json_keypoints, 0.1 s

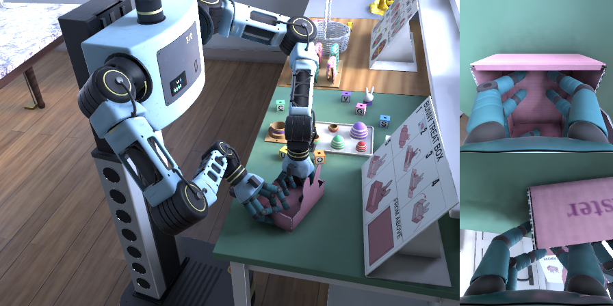R 366 -49 778, 76 -12 -64, 25 96 12, 11, tips 20 -11 133, 19 16 129, -19 30 132, -19 8 118. L 389 83 757, 0 0 -100, 97 -25 0, 32, tips 19 25 131, 19 -24 131, -19 -24 131, -19 24 131. Base. Camera 647 -873 1648, -35 72 -60, 92 39 -7
{"right": {"points": [274.0, -34.9, 854.5, 361.8, -63.5, 776.3, 369.4, -34.1, 780.1], "thumb": [20.0, -10.9, 133.0], "index": [18.6, 15.9, 129.5], "middle": [-18.6, 29.9, 131.6], "ring": [-18.6, 8.4, 117.7]}, "left": {"points": [388.9, 83.0, 876.6, 414.7, 76.2, 756.7, 364.2, 89.5, 756.5], "thumb": [18.7, 24.6, 131.2], "index": [18.6, -23.8, 131.0], "middle": [-18.6, -24.0, 130.9], "ring": [-18.6, 24.3, 131.1]}, "base": [0.0, 0.0, 0.000]}

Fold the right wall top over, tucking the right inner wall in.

{"right": {"points": [275.3, -35.8, 846.4, 363.8, -59.7, 768.4, 368.8, -40.5, 770.8], "thumb": [17.5, -6.4, 130.0], "index": [18.6, 4.1, 125.4], "middle": [-18.6, 30.3, 131.4], "ring": [-18.6, 7.0, 119.0]}, "left": {"points": [389.1, 84.4, 866.5, 418.4, 76.9, 746.5, 360.2, 92.1, 746.4], "thumb": [19.5, 27.6, 132.2], "index": [18.6, -28.8, 133.0], "middle": [-18.6, -29.1, 132.6], "ring": [-18.6, 27.1, 132.0]}, "base": [-0.1, -0.1, 0.000]}
